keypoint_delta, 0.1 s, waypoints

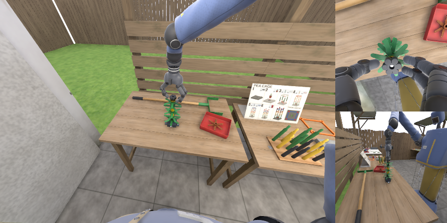R 32 432 582, 0 100 -1, 89 -1 -45, 56, tips 0 -40 165, 15 39 166, -15 38 166. Base. Head 1 43. Camera 689, 0 69 73, 100 0 0

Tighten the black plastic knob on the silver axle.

R500500499501499441499500558t500504497i500497499m500497499 B500500500 E499500
